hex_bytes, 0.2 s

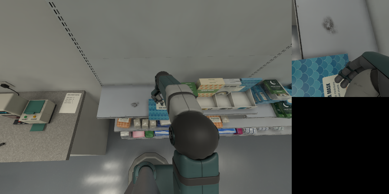R 93 684 319, 38 82 -43, -50 57 65, 33, tips 15 23 124, 21 71 125, 4 71 125. Base. Head 90 62. Camera 890, 0 88 47, 100 0 0

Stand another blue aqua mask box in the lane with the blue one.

8BD73F86578A58157EA71800800800800800800800800800800800800800800
